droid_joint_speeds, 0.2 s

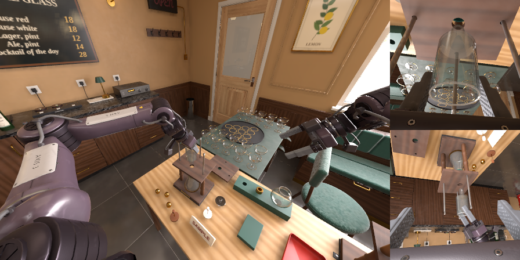R joints 114 18 -117 49 -57 70 43, 636 -57 453, -12 70 -71, -98 -17 0, 110. L joints 109 72 -103 110 -66 -7 118, 554 314 335, 49 -9 -87, 17 98 0, 57. Torso joints 776. Base. Head 30 33. Camera 134 47 767, 72 42 -55, 51 -86 0

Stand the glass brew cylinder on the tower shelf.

[0.00, 0.01, 0.01, 0.01, 0.00, -0.01, 0.00, 0.00, -0.10, 0.04, -0.04, 0.02, 0.12, -0.07, -0.05, 0.57, 0.000, 0.000, 0.000, 0.00, 0.00, 0.00]
